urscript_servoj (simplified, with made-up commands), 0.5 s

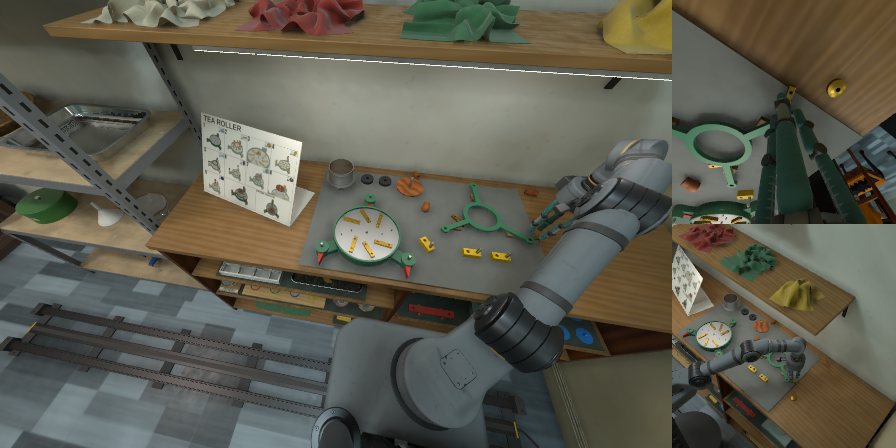R joints 52 -16 55 46 -28 95 -53, 554 -410 57, 0 1 -100, -20 -98 -1, 31. Torso joints 691. Base. Camera 12 182 676, 58 11 -81, 18 -98 0
servoj([0.9102, -0.2822, 0.9643, 0.8013, -0.4891, 1.6520, -0.9262])
rq_move(194)
set_torso([0.691])
set_base([0.000, 0.000, 0.0000])

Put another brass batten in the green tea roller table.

servoj([0.9203, -0.2958, 0.9646, 0.8232, -0.4772, 1.6176, -0.9074])
set_base([0.000, 0.000, 0.0002])
